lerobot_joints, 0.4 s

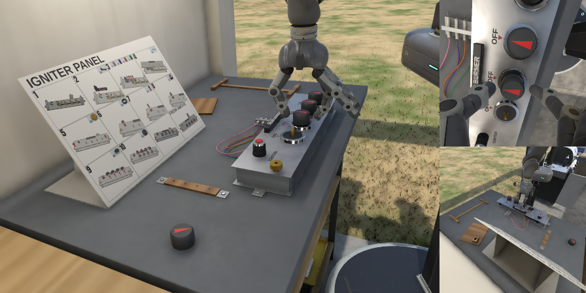R joints -47 32 -58 140 43 39 131, 397 -37 89, -1 0 -100, -96 28 1, 56, tips 0 -41 176, 30 123 158, 0 39 178, -30 124 158. Torso joints 827. Base. Camera 538 795 428, 8 -89 -46, -100 -5 -8
{"j1.pos": -46.8, "j2.pos": 32.0, "j3.pos": -57.8, "j4.pos": 140.0, "j5.pos": 43.0, "j6.pos": 39.5, "j7.pos": 131.3, "grip.pos": 37, "thumb_x.pos": 0.0, "thumb_y.pos": -40.8, "thumb_z.pos": 175.9, "index_x.pos": 30.3, "index_y.pos": 123.2, "index_z.pos": 158.4, "middle_x.pos": 0.0, "middle_y.pos": 38.7, "middle_z.pos": 178.4, "ring_x.pos": -30.3, "ring_y.pos": 123.6, "ring_z.pos": 157.8, "t1.pos": 827.3, "forward.pos": 0.0, "left.pos": 0.0, "turn_left.pos": 0.0}

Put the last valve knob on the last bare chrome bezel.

{"j1.pos": -55.4, "j2.pos": 29.8, "j3.pos": -63.5, "j4.pos": 137.3, "j5.pos": 34.5, "j6.pos": 44.5, "j7.pos": 137.3, "grip.pos": 37, "thumb_x.pos": 0.0, "thumb_y.pos": -41.1, "thumb_z.pos": 176.0, "index_x.pos": 30.3, "index_y.pos": 124.6, "index_z.pos": 156.9, "middle_x.pos": 0.0, "middle_y.pos": 38.6, "middle_z.pos": 178.5, "ring_x.pos": -30.3, "ring_y.pos": 123.5, "ring_z.pos": 157.8, "t1.pos": 827.3, "forward.pos": 0.0, "left.pos": 0.0, "turn_left.pos": 0.0}
